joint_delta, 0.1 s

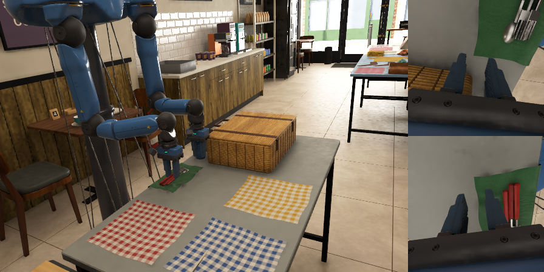R joints -16 -3 102 0 -100 -74, 405 -123 880, 0 0 -100, -100 1 0, 30. L joints -21 -1 101 0 -99 110, 406 93 881, 1 0 -100, -100 0 -1, 32. Torso joints 786. Base. Camera 1115 -1030 1451, -49 80 -34, 87 49 -7

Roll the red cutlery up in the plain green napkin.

R500500506500495500500 L501500505500495499500 T474 B500500500
